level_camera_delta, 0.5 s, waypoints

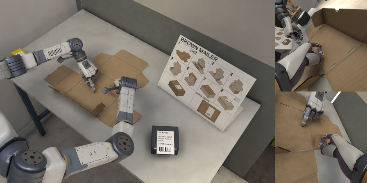R -86 1186 913, -1 100 1, -29 -1 96, 0, tips 32 78 94, 27 109 122, 6 40 64, -10 38 59, -22 38 54. L -259 1211 1012, 1 100 -1, -66 2 75, 0, tips 32 -79 95, 29 -112 120, 5 -40 64, -10 -38 59, -22 -37 55. Base. Camera 1219, 0 79 62, 100 0 0

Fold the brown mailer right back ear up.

R496518507499500500500t501500500i501498500m500500500r500500500l500500501 L492527505509500508500t500500500i497535506m500500500r500500500l501500500
